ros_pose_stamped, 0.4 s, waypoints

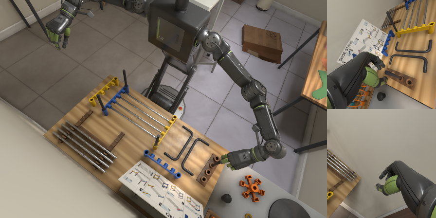R 498 -359 404, 42 0 -91, 89 18 42, 7, tips 15 31 125, 16 63 125, 6 43 74, -10 40 66, -22 39 59. L 436 595 223, 0 0 -100, -70 71 0, 28, tips 14 -25 124, 24 -68 126, 6 -69 125, -10 -40 66, -21 -39 60. Base. Camera 793 339 1037, -43 -17 -89, -55 83 11
right_pose: {position: {x: 0.4980, y: -0.3590, z: 0.4038}, orientation: {x: 0.627, y: 0.749, z: 0.139, w: 0.166}}
right_gripper: {position: 0.0071}
right_thumb: {thumb_x: 0.0149, thumb_y: 0.0308, thumb_z: 0.1245}
right_index: {index_x: 0.0156, index_y: 0.0625, index_z: 0.1252}
right_middle: {middle_x: 0.0064, middle_y: 0.0433, middle_z: 0.0741}
right_ring: {ring_x: -0.0095, ring_y: 0.0402, ring_z: 0.0661}
right_little: {little_x: -0.0215, little_y: 0.0388, little_z: 0.0594}
left_pose: {position: {x: 0.4356, y: 0.5946, z: 0.2231}, orientation: {x: -0.381, y: 0.924, z: -0.002, w: 0.002}}
left_gripper: {position: 0.0282}
left_thumb: {thumb_x: 0.0144, thumb_y: -0.0253, thumb_z: 0.1241}
left_index: {index_x: 0.0238, index_y: -0.0683, index_z: 0.1257}
left_middle: {middle_x: 0.0065, middle_y: -0.0686, middle_z: 0.1250}
left_ring: {ring_x: -0.0096, ring_y: -0.0401, ring_z: 0.0659}
left_little: {little_x: -0.0209, little_y: -0.0390, little_z: 0.0598}
base: {forward: 0.0000, left: 0.0000, turn_left: 0.000}

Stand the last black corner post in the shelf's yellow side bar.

right_pose: {position: {x: 0.4983, y: -0.3588, z: 0.4037}, orientation: {x: 0.627, y: 0.749, z: 0.140, w: 0.165}}
right_gripper: {position: 0.0067}
right_thumb: {thumb_x: 0.0156, thumb_y: 0.0312, thumb_z: 0.1238}
right_index: {index_x: 0.0155, index_y: 0.0626, index_z: 0.1252}
right_middle: {middle_x: 0.0063, middle_y: 0.0433, middle_z: 0.0742}
right_ring: {ring_x: -0.0095, ring_y: 0.0402, ring_z: 0.0662}
right_little: {little_x: -0.0213, little_y: 0.0388, little_z: 0.0591}
left_pose: {position: {x: 0.4358, y: 0.5923, z: 0.1873}, orientation: {x: -0.382, y: 0.924, z: 0.003, w: 0.003}}
left_gripper: {position: 0.0285}
left_thumb: {thumb_x: 0.0145, thumb_y: -0.0247, thumb_z: 0.1241}
left_index: {index_x: 0.0238, index_y: -0.0687, index_z: 0.1253}
left_middle: {middle_x: 0.0065, middle_y: -0.0693, middle_z: 0.1249}
left_ring: {ring_x: -0.0097, ring_y: -0.0401, ring_z: 0.0658}
left_little: {little_x: -0.0206, little_y: -0.0391, little_z: 0.0598}
